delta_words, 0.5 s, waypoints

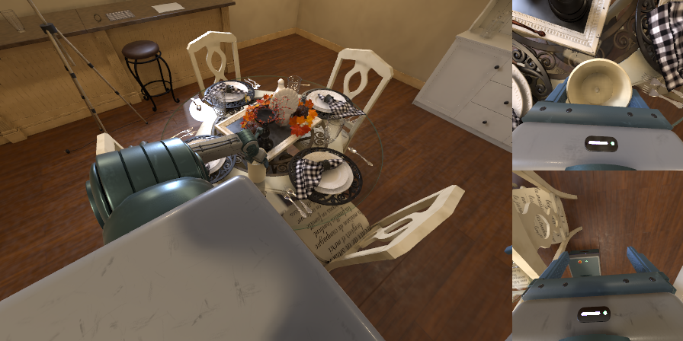R 688 535 109, 0 100 0, 57 0 -82, 110. L 6 733 629, 21 93 31, 83 0 -56, 91. Camera 1619, 0 79 61, 100 0 0

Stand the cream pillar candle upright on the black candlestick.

R near 2 tipaway 0 L right 22 up 188 away 75 ccw 14 close 10
